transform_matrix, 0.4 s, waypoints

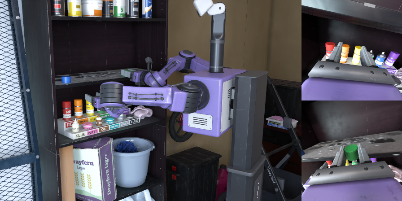R 539 4 1184, 98 -16 11, -16 -99 0, 38. L 661 137 1065, 95 -28 11, -28 -96 0, 55. Base. Camera -499 1412 1422, 52 -83 -22, -85 -53 0
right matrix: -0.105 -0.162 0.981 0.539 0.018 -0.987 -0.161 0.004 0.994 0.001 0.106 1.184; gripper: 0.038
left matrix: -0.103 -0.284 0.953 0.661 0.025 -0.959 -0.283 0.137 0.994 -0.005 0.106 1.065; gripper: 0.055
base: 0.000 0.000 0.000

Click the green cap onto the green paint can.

right matrix: -0.141 -0.124 0.982 0.548 0.017 -0.992 -0.123 0.019 0.990 -0.001 0.142 1.107; gripper: 0.028
left matrix: -0.113 -0.249 0.962 0.601 0.030 -0.969 -0.247 0.215 0.993 0.001 0.117 1.117
